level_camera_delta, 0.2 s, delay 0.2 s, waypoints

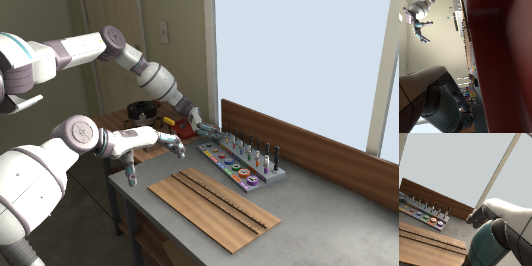R -145 508 857, 27 92 29, 83 -37 42, 119, tips 21 -14 152, 30 130 154, 6 130 154. L 50 735 1481, 89 37 -26, 21 18 96, 0, tips 21 -44 153, 24 -71 155, 9 -56 79. Base. Camera 790, -2 44 90, 100 5 0

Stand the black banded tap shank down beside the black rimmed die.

R500500500500501500500t500500500i500500500m500500500 L490494503499500500502t500503500i499497500m500500508 B501500501
